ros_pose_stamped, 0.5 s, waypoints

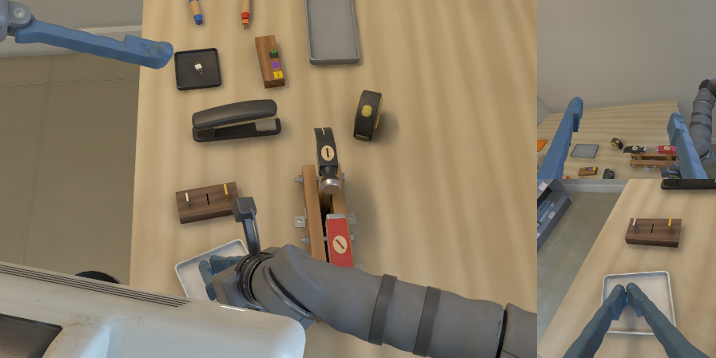R 394 156 815, 25 61 -75, 85 -51 -14, 1. L 390 175 1339, 65 -71 -28, -74 -51 -44, 124. Camera -23 -139 1762, 51 25 -82, 42 -91 -1
right_pose: {position: {x: 0.3936, y: 0.1556, z: 0.8145}, orientation: {x: -0.826, y: -0.437, z: -0.273, w: 0.227}}
right_gripper: {position: 0.0012}
left_pose: {position: {x: 0.3897, y: 0.1749, z: 1.3391}, orientation: {x: 0.637, y: -0.483, z: 0.591, w: 0.106}}
left_gripper: {position: 0.1240}

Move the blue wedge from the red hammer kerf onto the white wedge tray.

right_pose: {position: {x: 0.3935, y: 0.1556, z: 0.8146}, orientation: {x: -0.826, y: -0.437, z: -0.273, w: 0.227}}
right_gripper: {position: 0.0498}
